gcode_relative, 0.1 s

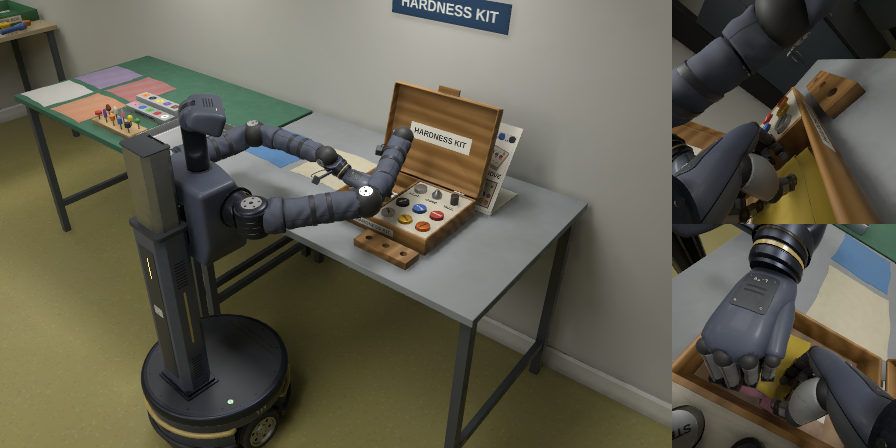R 551 -316 39, -18 -38 -91, -6 92 -38, 11, tips 15 29 124, 16 65 125, 7 43 74, -10 40 65, -21 39 59. L 480 -320 39, 23 -35 -91, -6 93 -37, 11, tips 15 -28 124, 15 -65 125, 7 -44 74, -10 -41 65, -22 -39 59. Base. Camera -859 -1468 1123, 60 59 -55, 69 -72 -1

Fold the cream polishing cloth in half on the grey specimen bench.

T1 G91 G1 X-0.1 Y0.5 Z1.3 A0.0 B0.0 C0.0 S10.7
T2 G91 G1 X0.6 Y0.1 Z1.2 A0.0 B0.0 C0.0 S10.3
